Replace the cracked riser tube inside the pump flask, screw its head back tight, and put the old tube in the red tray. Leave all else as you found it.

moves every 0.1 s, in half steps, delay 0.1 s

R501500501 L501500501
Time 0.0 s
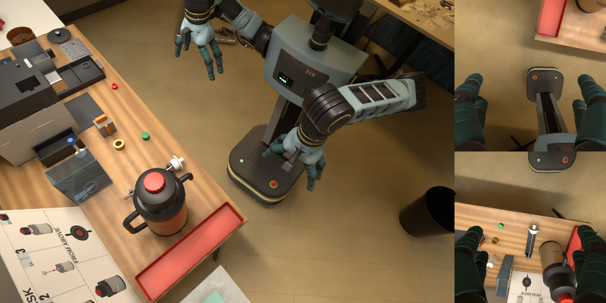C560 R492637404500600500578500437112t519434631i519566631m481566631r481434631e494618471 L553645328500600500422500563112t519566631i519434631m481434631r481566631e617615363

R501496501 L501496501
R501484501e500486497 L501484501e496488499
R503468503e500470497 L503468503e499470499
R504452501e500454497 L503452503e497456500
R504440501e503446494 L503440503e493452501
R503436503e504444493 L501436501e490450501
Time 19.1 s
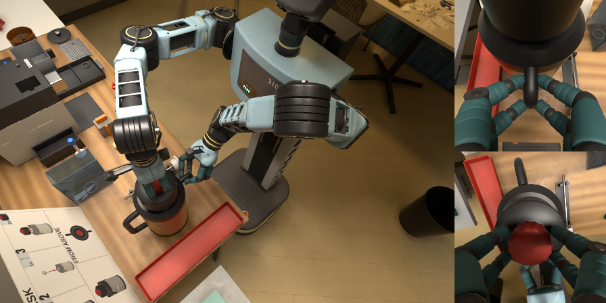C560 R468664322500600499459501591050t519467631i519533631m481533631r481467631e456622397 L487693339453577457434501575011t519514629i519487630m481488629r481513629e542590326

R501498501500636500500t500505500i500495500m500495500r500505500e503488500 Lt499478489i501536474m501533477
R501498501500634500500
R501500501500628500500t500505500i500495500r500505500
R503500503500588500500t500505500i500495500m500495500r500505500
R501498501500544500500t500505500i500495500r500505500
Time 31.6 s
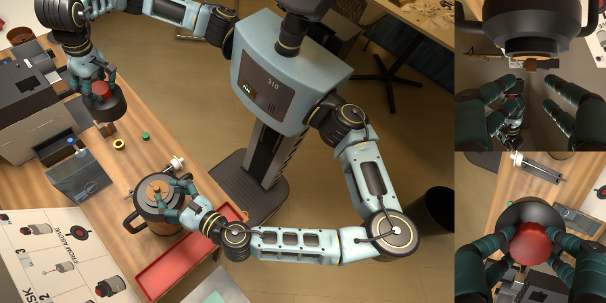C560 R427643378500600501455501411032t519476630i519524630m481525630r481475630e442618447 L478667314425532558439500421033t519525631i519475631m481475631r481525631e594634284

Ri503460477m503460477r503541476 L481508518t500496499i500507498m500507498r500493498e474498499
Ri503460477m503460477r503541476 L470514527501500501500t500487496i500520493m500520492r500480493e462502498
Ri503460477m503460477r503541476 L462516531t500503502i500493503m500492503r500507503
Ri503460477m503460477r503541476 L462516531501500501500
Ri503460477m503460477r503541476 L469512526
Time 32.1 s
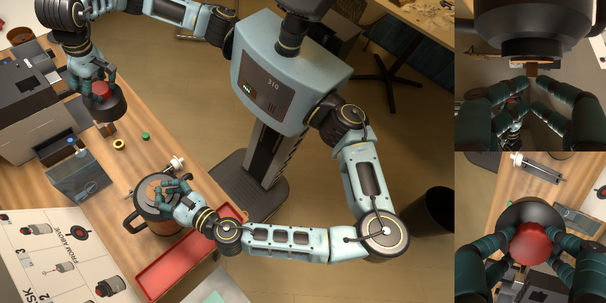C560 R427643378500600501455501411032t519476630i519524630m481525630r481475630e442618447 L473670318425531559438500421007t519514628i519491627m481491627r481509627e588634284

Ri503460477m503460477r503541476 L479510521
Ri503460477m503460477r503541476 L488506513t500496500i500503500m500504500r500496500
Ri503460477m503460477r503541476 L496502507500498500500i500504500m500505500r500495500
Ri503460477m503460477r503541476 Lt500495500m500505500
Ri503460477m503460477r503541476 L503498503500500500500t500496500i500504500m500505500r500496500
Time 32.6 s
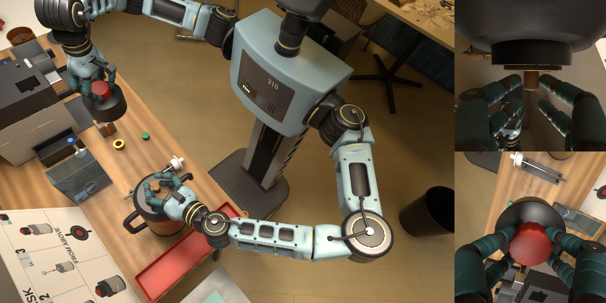C560 R427643378500600501455501411032t519476630i519524630m481525630r481475630e442618447 L467672322425530559439500421019t519518631i519482631m481483631r481517631e583636284

Ri503460477m503460477r503541476 Lt500495500i500504500m500505500r500496500
Ri503460477m503460477r503541476 Lt500501500i500504500m500505500r500496500
Ri503460477m503460477r503541476 Lt500495498i500506498m500507498r500494498
Ri504460477m504460477r503541476 Lt500484492i500522489m500521488r500479489
Ri504460477m504460477r503541476 Lt500474486i500535478m500532477r500468478
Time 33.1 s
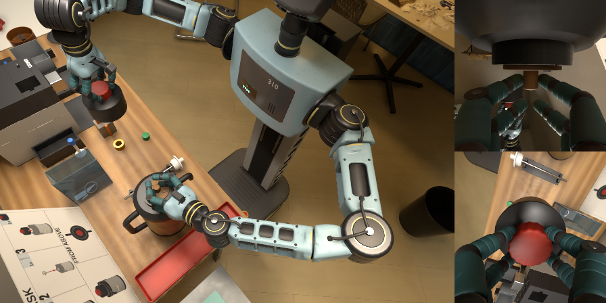C560 R427643378500600501455501411032t519476630i519524630m481525630r481475630e442618447 L467672322425530559438500421014t519515631i519486631m481492630r481509630e583636284

Ri504460477m504460477r503541476 Lt500472484i500538474m500531476r500468476
Ri504460477m504460477r504541476 L503496500i500538473
Ri504460477m504459477r504541476 L504488501r500470477
Ri504460477m504459477r504541476 L504470501
Ri504460477m504460477r504541476 L504444501
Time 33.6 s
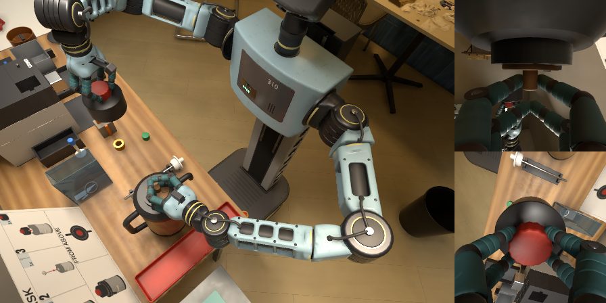C560 R427643378500600501455501411032t519476630i519524630m481525630r481475630e442618447 L467671322425530559439500421011t519513630i519486630m481496628r481505628e583635284

Ri504460477m504460477r504541476 L503416500
Ri504460477m504459477r504541476 L503390500
Ri504460477m504459477r504541476 L501372501
Rt499525491i504460477m504459477r504541476 L501360501
Ri504460477m504459477r504541476 L501358501
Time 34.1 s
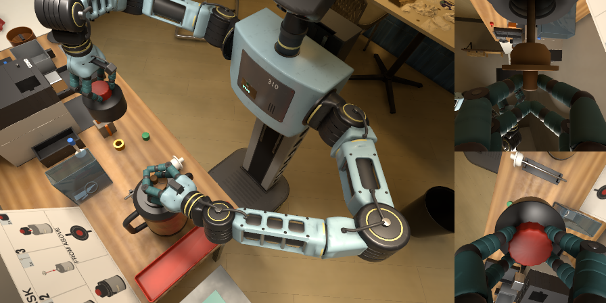C560 R427643378500600501455501411032t519476630i519524630m481525630r481475630e442618447 L467653322425530559439500421011t519513630i519486630m481496628r481505628e585625284

Ri504460477m504460477r504541476 L501356501
Ri504460477m504460477r504541476 L504360501499502501500e498434520
Ri504460477m504460477r504541476 L509364502497502500500
Ri504460477m504460477r504541476 L521384497492508500500
Ri504460477m504460477r504541476 L541414493479516500500
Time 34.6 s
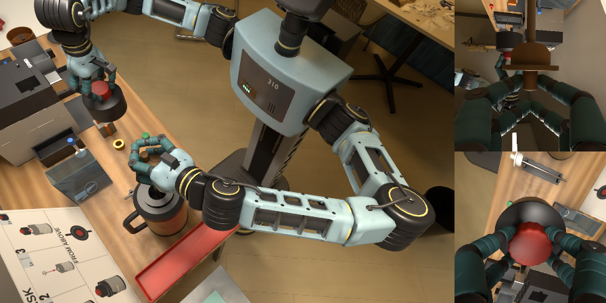C560 R427643378500600501455501411032t519476630i519524630m481525630r481475630e442618447 L468619322426531559438499422010t519513630i519486630m481496628r481505628e586608289

Ri504460477m504460477r504541476 L563454486467528500500
Ri504460477m504460477r504541476 L580492483456536498500t500474486
Ri504460477m504460477r504541476 L585530482448544499500
Ri504460477m504460477r504541476 L578562484445546499500
Ri504460477m504460477r504541476 L567590488443548498500
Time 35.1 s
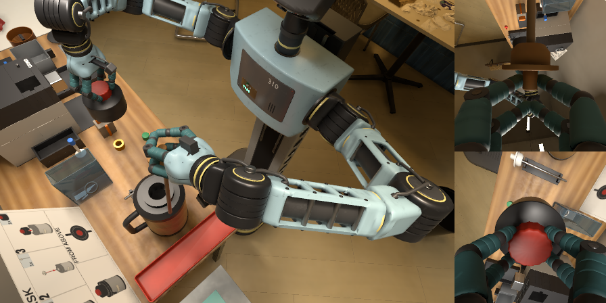C560 R427643378500600501455501411032t519476630i519524630m481525630r481475630e442618447 L483614319440550563421479442010t519513630i519486630m481496628r481505628e590606290

Ri504460477m504460477r504541476 L553614491445546496500e501508496
Ri504460477m504460477r504541476 L546628493445546496500e498508496
Ri504460477m504460477r504541476 L544634493445546496500
Ri504460477m504460477r504541476 L545634495443548498500
Rt498525491i504460477m504460477r504541476 L545632495443546498500
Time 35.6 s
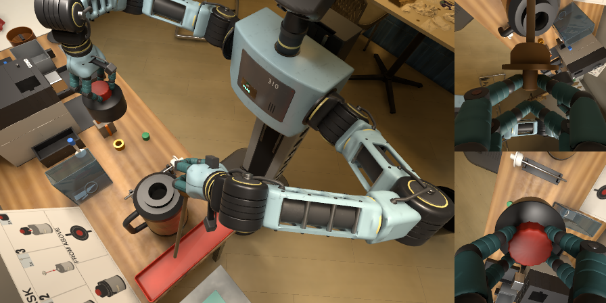C560 R427643378500600501455501411032t519476630i519524630m481525630r481475630e442618447 L494641317462576553408465484010t519513630i519486630m481496628r481505628e591609289

Ri504460477m504460477r504541476 L544630496443546498500e497506497
Ri504460477m504460477r504541476 L544632496443544498500e496504499
Ri504460477m504460477r504541476 L544630496443546498500e493502499
Ri504460477m504460477r504541476 L545630497443544498500t500475486i500539472
Ri504460477m504460477r504541476 L545630497445544496500
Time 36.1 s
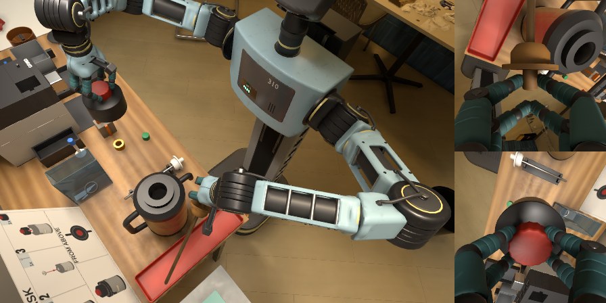C560 R427643378500600501455501411032t519476630i519524630m481525630r481475630e442618447 L503668315477593530409468527010t519513630i519486630m481496628r481505628e591610288

Ri504460477m504460477r504541476 L544630496446544498500
Ri504460477m504460477r504541476 L540628498449542497500e469538486
Ri504460477m504460477r504541476 L531622501455536500500e464554484
Ri505460477m504460477r504541476 L520614502463528499500e463568481
Ri505460477m504460477r504541476 L511604502472522502500
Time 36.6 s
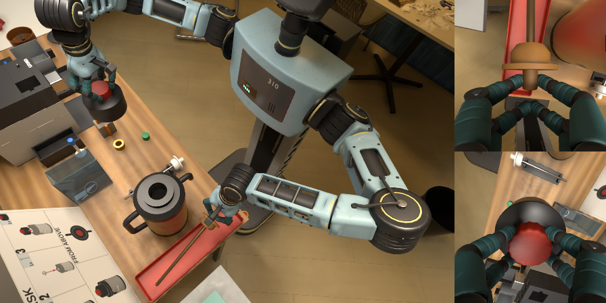C560 R427643378500600501455501411032t519476630i519524630m481525630r481475630e442618447 L512700313484599495426491566010t519513630i519486630m481496628r481505628e584619285

Ri505460477m505460477r504541476 L506586502480516501500
Ri505460477m505460477r504541476 L503564503486510501500e476548494
Ri505460477m505460477r505541476 L503540503492506500500e487542497
Ri505460477m505460477r505541476
Ri505460477m505460477r505541476 L503506500
